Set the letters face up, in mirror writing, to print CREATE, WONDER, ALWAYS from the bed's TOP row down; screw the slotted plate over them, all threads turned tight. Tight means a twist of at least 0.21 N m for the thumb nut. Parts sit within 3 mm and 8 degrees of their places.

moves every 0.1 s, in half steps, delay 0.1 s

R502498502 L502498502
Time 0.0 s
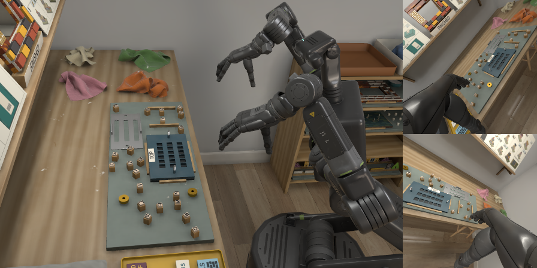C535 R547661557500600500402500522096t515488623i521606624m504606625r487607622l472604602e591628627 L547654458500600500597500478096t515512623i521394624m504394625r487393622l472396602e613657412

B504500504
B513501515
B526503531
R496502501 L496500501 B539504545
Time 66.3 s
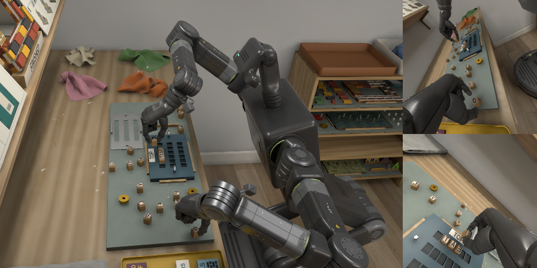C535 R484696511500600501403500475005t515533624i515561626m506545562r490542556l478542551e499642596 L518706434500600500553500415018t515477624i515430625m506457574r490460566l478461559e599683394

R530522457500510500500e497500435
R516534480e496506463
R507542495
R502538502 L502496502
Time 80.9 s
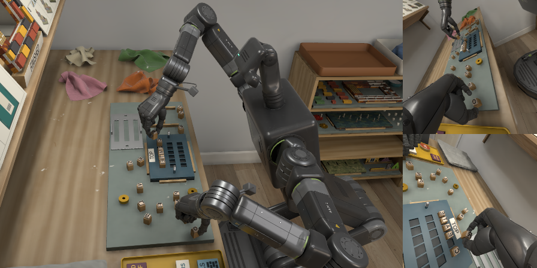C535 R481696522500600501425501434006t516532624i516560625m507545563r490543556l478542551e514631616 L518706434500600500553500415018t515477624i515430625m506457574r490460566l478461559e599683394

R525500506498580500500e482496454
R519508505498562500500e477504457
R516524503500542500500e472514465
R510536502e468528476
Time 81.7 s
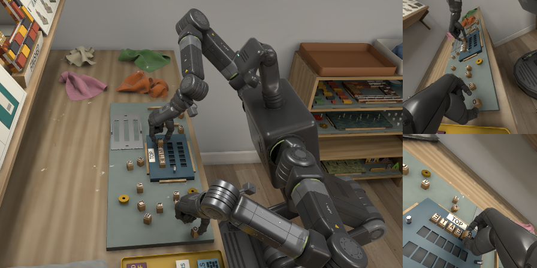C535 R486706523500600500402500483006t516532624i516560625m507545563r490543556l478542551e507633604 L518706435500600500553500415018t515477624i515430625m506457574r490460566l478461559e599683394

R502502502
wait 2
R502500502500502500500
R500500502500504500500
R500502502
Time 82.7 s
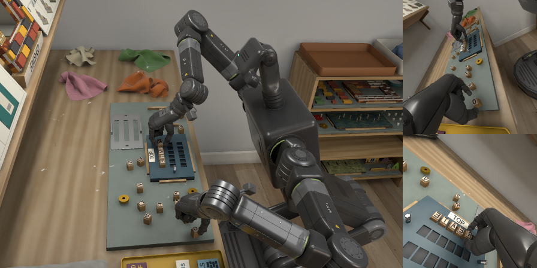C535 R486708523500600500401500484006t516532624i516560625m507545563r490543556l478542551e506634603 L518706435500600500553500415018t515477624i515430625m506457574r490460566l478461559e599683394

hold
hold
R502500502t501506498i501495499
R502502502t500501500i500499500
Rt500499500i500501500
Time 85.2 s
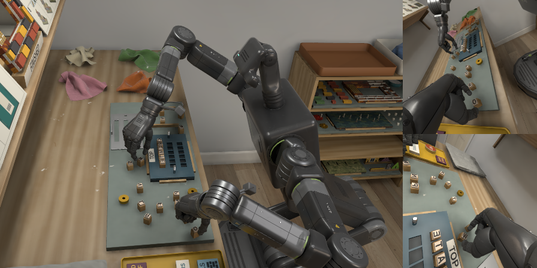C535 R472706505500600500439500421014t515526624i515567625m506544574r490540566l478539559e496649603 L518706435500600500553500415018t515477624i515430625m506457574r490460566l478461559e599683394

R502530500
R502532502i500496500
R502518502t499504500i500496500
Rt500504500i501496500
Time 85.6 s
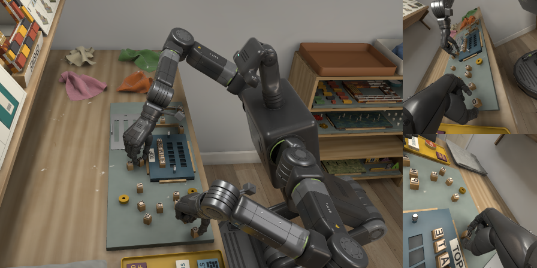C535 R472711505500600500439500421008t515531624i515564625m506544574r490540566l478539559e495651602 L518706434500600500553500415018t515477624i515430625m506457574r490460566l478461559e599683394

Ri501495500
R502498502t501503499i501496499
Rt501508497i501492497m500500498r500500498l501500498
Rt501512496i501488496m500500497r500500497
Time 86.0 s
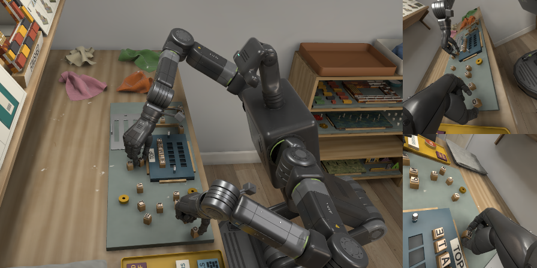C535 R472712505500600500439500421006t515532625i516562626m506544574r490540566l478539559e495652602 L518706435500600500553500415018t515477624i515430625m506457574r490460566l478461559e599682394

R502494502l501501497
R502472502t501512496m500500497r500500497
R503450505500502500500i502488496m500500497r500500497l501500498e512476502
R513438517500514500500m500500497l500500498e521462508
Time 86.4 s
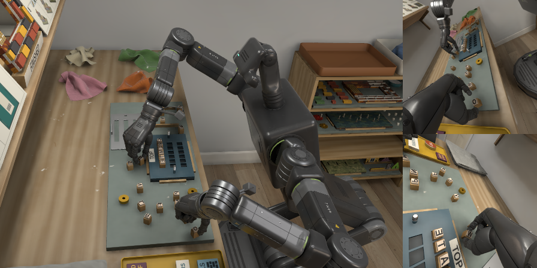C535 R472709505500600500439500421004t515533624i515561625m506544570r490540562l479540556e496651602 L518706434500600500553500415018t515477624i515430625m506457574r490460566l478461559e599683394

R531440534500526500500m500500497r500500497l500500498e531452520
R553448558500546500500
R569460579500562500500m500500497r500501497l500501498
R577478591500574500500
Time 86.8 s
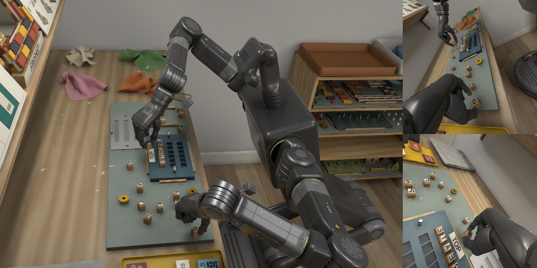C535 R479698513500600500422500437004t515533624i516561625m506544567r490540559l479540554e502642607 L518706434500600500553500415018t515477624i515430625m506457574r490460566l478461559e599682394

R576494588502572500500m500500497r500501498l500501498e534468526
R560510572502558500500e510494512
R542522550502540498500t502512497m500501498r499501498l500501498e491512505
R522536526500522498500e483518495
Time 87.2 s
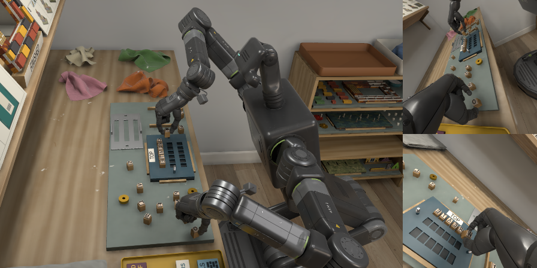C535 R492697528499600500403499477005t515533624i516561625m506544564r491541557l479541552e509635613 L518706435500600500553500415018t515477624i515430625m506457574r490460566l478461559e599683394

R510544510
R504540503
R502526502
R502514502
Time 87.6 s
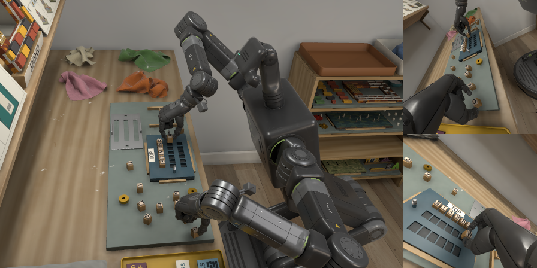C535 R494705530500600500401500483005t516533624i516561625m506545563r490542556l478542551e506639612 L518706434500600500553500415018t515477624i515430625m506457574r490460566l478461559e599682394

hold
hold
hold
R502498502500498500500
R502500502500496500500
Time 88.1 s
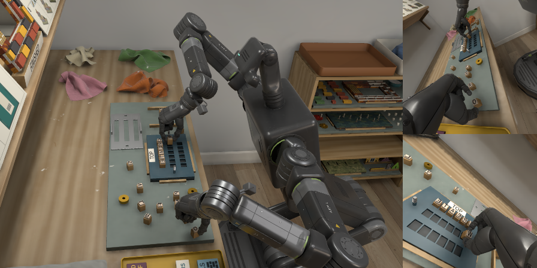C535 R494707530500600500401500483005t516533624i516561625m506545563r490542556l478542551e505639611 L518706435500600500553500415018t515477624i515430625m506457574r490460566l478461559e599682394

R500502502500496500500
R500504502
R502506502
R502508502
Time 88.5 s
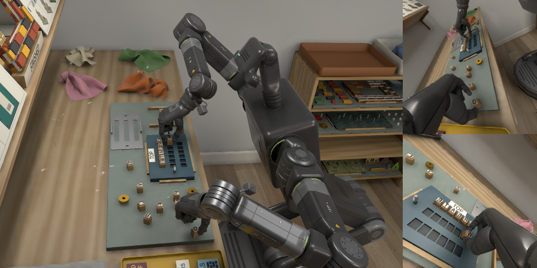C535 R494708531500600500402500481005t516533624i516561625m506545563r490542556l478542551e505640612 L518706435500600500553500415018t515477624i515430625m506457574r490460566l478461559e599682394

R502506502
hold
hold
hold
R502500500t501506498i501494498 L502514502500504500500t500495500i500504500
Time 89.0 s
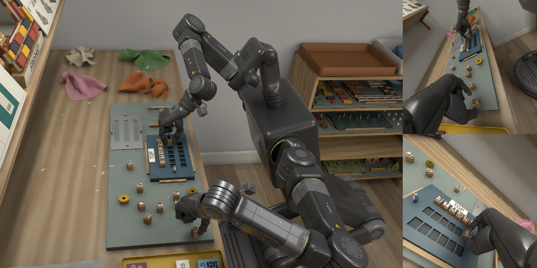C535 R494709531500600500402500481005t516533624i516561625m506545563r490542556l478542551e504641611 L518706435500600500553500415018t515477624i515430625m506457574r490460566l478461559e599682394

Rt500501500i500499500 L502530502500508500500
R502500502t500499500i500501500 L502530502t500495500i500504500
Rt500498500i500502500 L500516502t500495500i500504500
R502494502t500498500i500502500 Lt500496500i500504500
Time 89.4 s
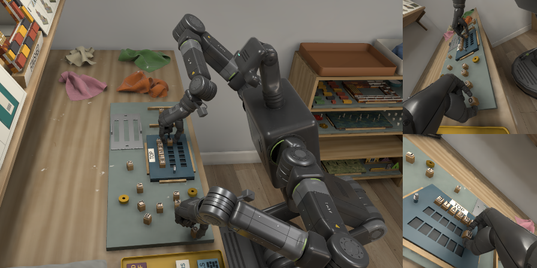C535 R494709530500600500402500481007t515531624i515562625m506545563r490542556l478542551e504641611 L518711435500600500550500414011t515472624i515433625m506457574r490460566l478461559e599683394

R502488502t500498500i499503500 Lt500496500i500504500
R502472502t500493500i500508500m500498503r500500503l500499503 Lt500496500i500504500
R501456504500498500500i500507500m500499504r500499504 Lt500496500i501504500
R498446514500488502500m500499508r500498507l501498506 Lt500499500i500501500
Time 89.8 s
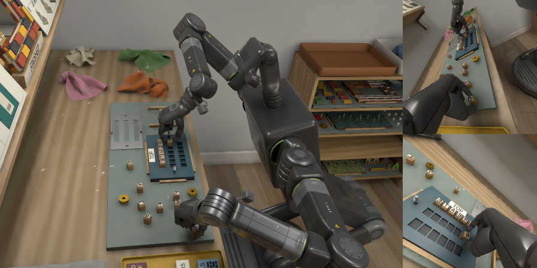C535 R494706531500600500402500481014t515527624i515567625m506544565r490542557l478541552e505640612 L518712435500600500550500414006t515468625i515437626m506457574r490460566l478461559e599683394

R495450530500474500500r500499505l500499504e530506562 L502494502t500494498i501505498m500499499r500500499l501500499
R491470551500456500500m500500506l500500503 L502474502t500490496i501510496m500500497r500500497l501499497
R488486569500440500500m500500502r500500502l500500502 L501452504t501487496i502513496
R486498581500428500500m500500502r500500502 L497442516498496500500m500500497r500500497
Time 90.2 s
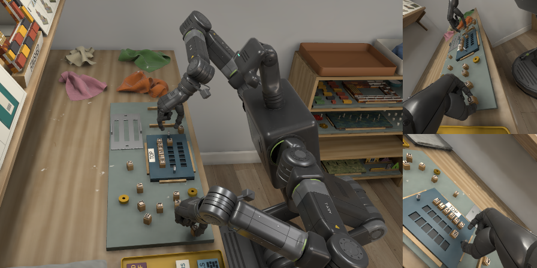C535 R492698537500600500409500460019t515523624i515571625m506543572r490540563l478540557e510642624 L518709434500600500550500414004t515466624i515438625m506456572r490460564l479461557e599683394

R483498582500424500500r500500502 L495446528498490500500i502511497m500500497r500500497l501500498
R483498582500422500500r500500502l501500501 L490454547500482500500m500500497l500500498
R483498582500422500500m500500501 L487462565500476500500m500500497r500500497l500500498
R483498582500420500500 L483472582500470500500m500500497r500500497l500500498e454484498
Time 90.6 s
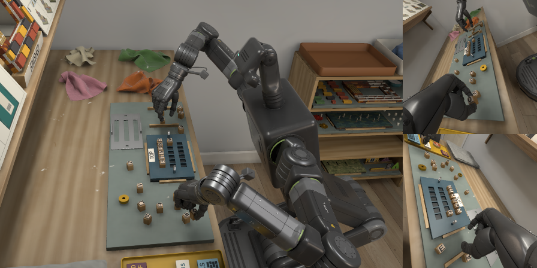C535 R489698554500600500441500419019t515523624i515571625m507543573r490540565l478540559e520661647 L516699441500600500558500418004t515466624i516438625m507456569r490460561l479460555e594682394

R483500586500418500500l500499501e525562531 L478482600500462500500e445478502
R482502590500414502500 L474492613500456500500m500500497r500499498l500499498
R482512588500418500500 L472498623500452500500
R484524576500428500500 L472500623502452500500
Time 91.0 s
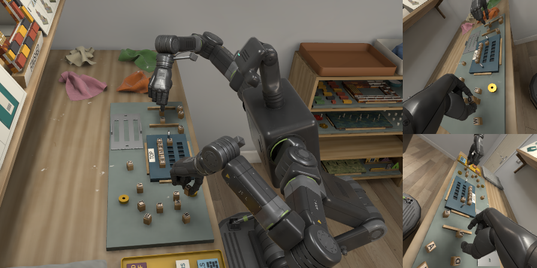C535 R485698571500600499493499400019t515523624i515571625m507543574r490540566l478539560e526673655 L511696461501600499577499437004t515466624i516438625m507456566r490460558l478460553e582678394

R490536557502444500500 L472498625502452502500t502488496m500499498r500499499l500499499
R495540538502460502500 L472498625502450500500e361434565
R499526518 L472496623502450500500
R501510506500494500500 L474496625502450500500r499499499
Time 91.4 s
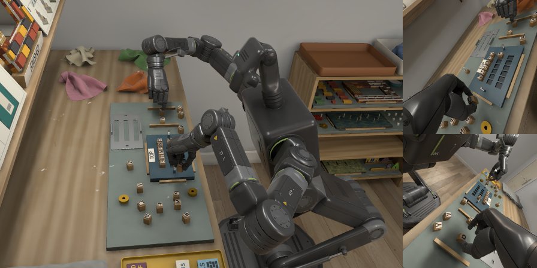C535 R482705582500600500528500404019t515523624i515571625m507543574r490540566l478539560e526677655 L504696486501600500594499466004t515466624i516438625m507455563r490459557l478459552e556668403

L474498625500452502500
R502496498 L475500621500452500500
L474498611502456500500e420446642
L479500596502462500500
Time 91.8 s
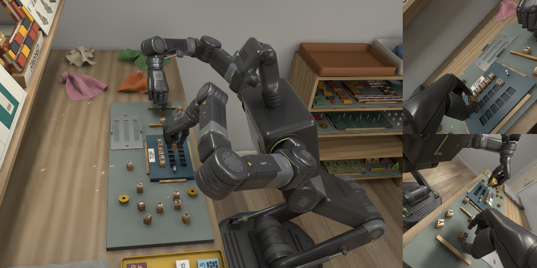C535 R482706582500600499529499404019t515523624i515571625m507543574r490540566l478539560e526677655 L498696511501600499600499498004t516466624i516438625m507455563r490458556l478458551e530654428

L485510573500472502500
L492524547500480502500
L496536522
L501542506
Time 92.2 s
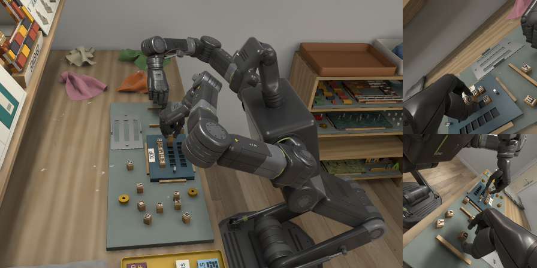C535 R482706582500600499529499404019t515523624i515571625m507543574r490540566l478539560e526677655 L495699525500600499599500517004t516466624i516438625m507455563r490458556l478458551e521648449

L504536499502500500500
L502526498
L502512498
hold
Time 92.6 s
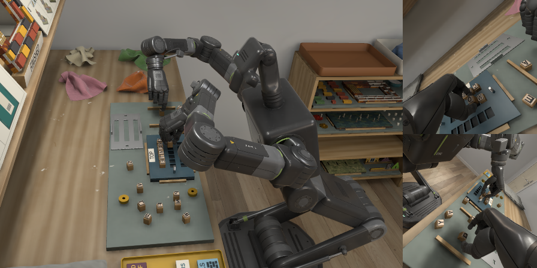C535 R482706582500600499529499404019t515523624i515571625m507543574r490540566l478539560e526677655 L495706525500600500598500517004t516466624i516438625m507455563r490458556l478458551e518652450

hold
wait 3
R503498496 L503498494
R503498494
hold
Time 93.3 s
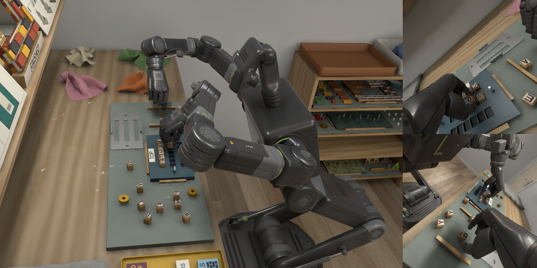C535 R482706582500600499529499404019t515523624i515571625m507543574r490540566l478539560e526677655 L495707525500600500599500517004t516466624i516438625m507455563r490458556l478458551e518652450

hold
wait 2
L504500501500502500500
L504502501
L502504498
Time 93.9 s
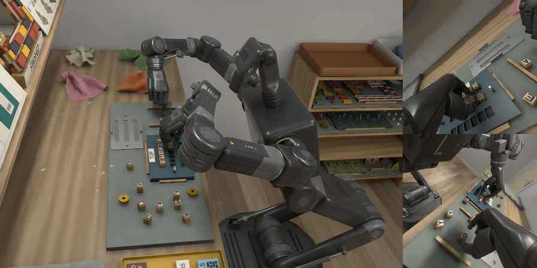C535 R482706581500600499529499404019t515523624i515571625m507543574r490540566l478539560e526677655 L495707525500600500599500517004t516466624i516438625m507455563r490458556l478458551e518653450

L502506498
L502508498
hold
Lt502489496r500499499l500500499
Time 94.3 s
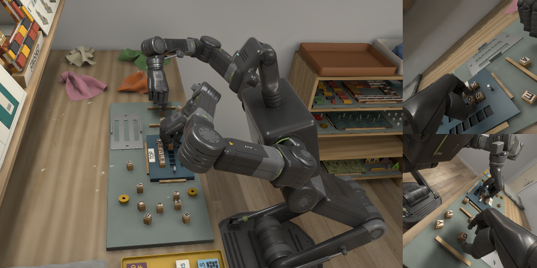C535 R482706581500600499529499404019t515523624i515571625m507543574r490540566l478539560e526677655 L495708525500600500599500516004t516466624i516438625m507455563r490458556l478458551e518653450

hold
hold
R502514498t500505500i500495500 L502500498t501494499i501506499
R502530498502502500500 Lt499500500i500501500r500501501l500500501
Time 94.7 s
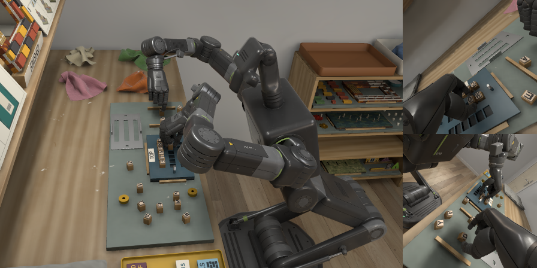C535 R482706581500600499529499404019t515523624i515571625m507543574r490540566l478539560e526677655 L495709525500600500599500516004t516466624i516438625m507455563r490457556l478458551e518654450

R502530498t500505500 Lt500501500i500499500
R502516498t500504500i500495500 Lt500502500i500499500
Rt500504500i500495500 L502494498t500502500i500498500
R502500498t500504500i500495500 L502488498t500502500i500497500
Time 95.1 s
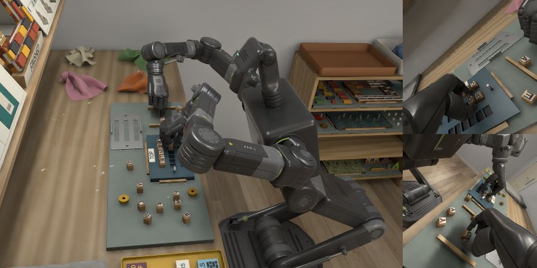C535 R482711581500600500528500404011t515529624i516566625m507543574r490540566l478539560e526679655 L495709525500600500599500516007t516468624i516437625m507455563r490458557l477458551e518654450

R502498498t499504500i500495500 L500470498t500507500i500492500m500500502r500500502l501502502e510480500
Rt499500500i500499500 L501456496i499494500m500500506r500503503l501501502
Rt500505498i501495498m500500499r500500499l501500499 L499446482500494500500t499506500r500501506l501502506
R502494498t501510497i501490497m500500497r500500497l501501498 L498452463500486500500m500500506r500501504
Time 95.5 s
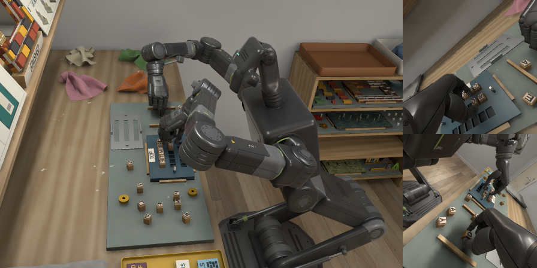C535 R482711581500600500528500404006t515531625i515562626m507543574r490540566l478539560e526679655 L495704525500600500599500516016t516474624i516430626m507456565r490459558l478460553e519650449

R502474498t502513496i502487496l501501497 L493468434500476500500m500501505r500500503
R503450494i502488496m500500497r500500497 L490486409500468500500r500500502
R505438481500502502500t502513496i502488496m500500497r500500497l501500498 L486498386500460500500m500501503r500500502l501500502e544486433
R509440461m500500497r500500497l500500498 L485500378500456500500r500500502e553482432
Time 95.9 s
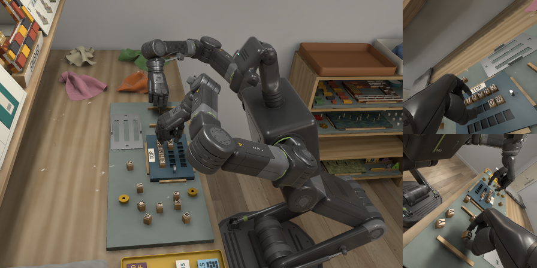C535 R483707581500600500528500404005t515532624i516560625m507543571r490540563l479540557e526678655 L494698513500600500595500531018t515476624i515429626m507457572r490460563l478461558e524648441

R515448436500502500500m500500497r500500497l500500498e466470474 L484496371500452500500r500500502e553494428
R520460410500504500500e456468464 L484498369500452500500e556494437
R524478388500506500500m500500497r500501497l500501498e449470454 L482498369498452500500e557492443
R528490377500506500500e441472445 L484496369498452502500e552502446
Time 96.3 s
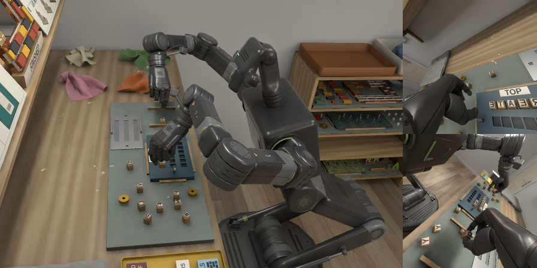C535 R485697570500600500526500403005t515532624i516560625m507544568r490540560l479540555e520672650 L490698488501600501581499559018t515477624i515429626m507457574r490460565l479461559e535646427

R528498373500506500500e438472434 L484498371500452500500e544518449
R527498371500506500500m500500497r500501498l500501498e438470426 L484500373500452500500e544510457
R527498371498506500500e441466419 L484510383498456500500e536506468
R528498373498506502500e445466411 L488522396498462502500e529510473
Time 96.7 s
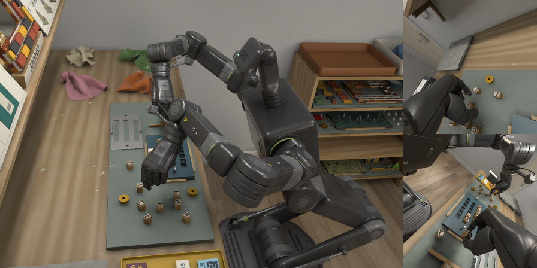C535 R490696544500600501522501402005t515532624i516560625m507544565r490541558l478541553e508666637 L487698462501600501556499583018t515477624i515429626m507457574r490460566l479461559e546648417

R524498384m500501499r500501499e454468413 L491536423498472500500
R522500396498504502500e464472418 L495538448498480500500
R516510424498504500500 L498526475
R513520448 L501508492500496502500
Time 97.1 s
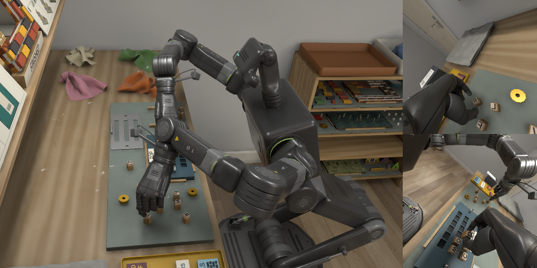C535 R495696520500600501519501402005t515532624i516560625m507545563r490542556l478542551e498659619 L485705444501600500537499593018t515477624i515429626m507457574r490460566l479461559e550651412

R506534475 L502500502500500502500
R503542494
R502538502
R502526502 L502496502
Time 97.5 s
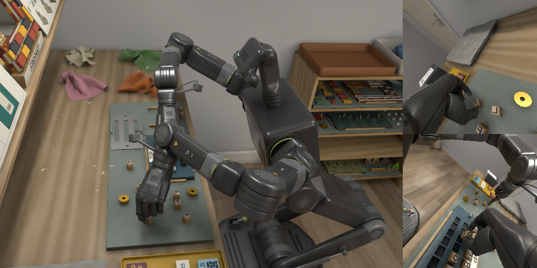C535 R497703513500600500518500402005t515532624i516560625m507545563r490542556l478542551e495660613 L485706443500600500536500593018t515477624i515429626m507457574r490460566l479461559e550652412

R502514502
R502504502
hold
hold
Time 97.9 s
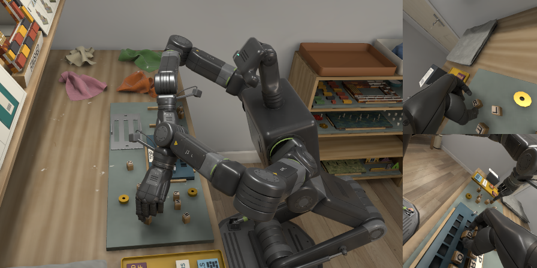C535 R497707513500600500518500402005t515532624i516560625m507545563r490542556l478542551e495662614 L485706443500600500536500593018t515477624i515429626m507457574r490460566l479461559e550651412

hold
hold
R502498502 L501498504
R501498504
L501496504
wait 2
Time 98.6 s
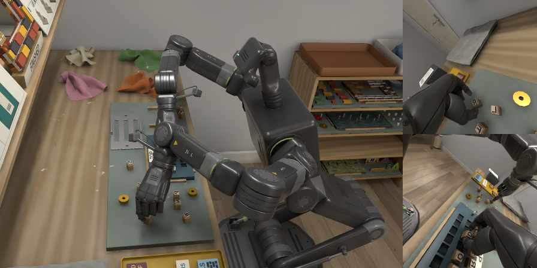C535 R497707514500600500518500402005t515532624i516560625m507545563r490542556l478542551e495662614 L485706444500600500536500593018t515477624i515429626m507457574r490460566l479461559e550651412

hold
R500498500500506500500
R500500500500508500500
R500502500500506502500
R502504500
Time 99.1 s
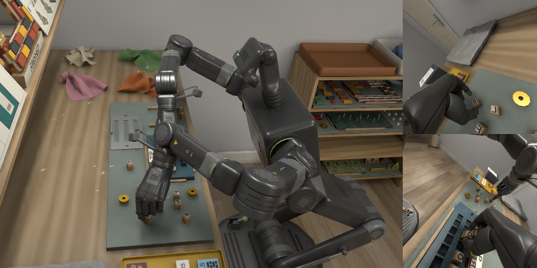C535 R497707513500600500515500401005t515532624i516560625m507545563r490542556l478542551e495662614 L485706444500600500536500593018t515477624i515429626m507457574r490460566l479461559e550651412

R502506500e500496498
R502508502
R502506502
hold
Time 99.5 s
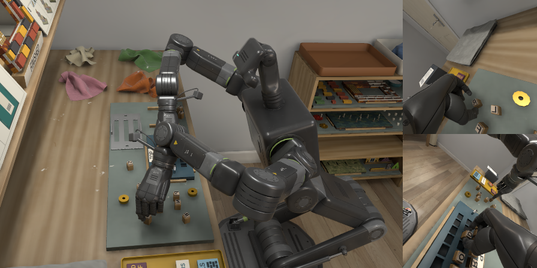C535 R497708513500600500514500401005t515532624i516560625m507545563r490542556l478542551e495661614 L485706444500600500536500593018t515477624i515429626m507457574r490460566l479461559e550652412

hold
R502498500
hold
Rt501506498i501494498 L502508502t500495500i500506500
R502500502t500499500i500499500 L502524502500502500500
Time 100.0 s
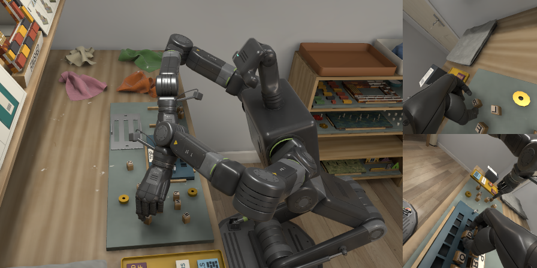C535 R497709513500600500514500401005t515532624i516560625m507545563r490542556l478542551e495662614 L485706444500600500536500593018t515477624i515429626m507457574r490460566l479461559e550652412

R502502502i500501500 L504532503i500506500
R502500500t500499500i500502500 L502524500t500496500i500506500
R502496500t500498500i500502500 L502510500t500496500i501506500
R502490500t500497500i500503500 Lt500496500i501506500
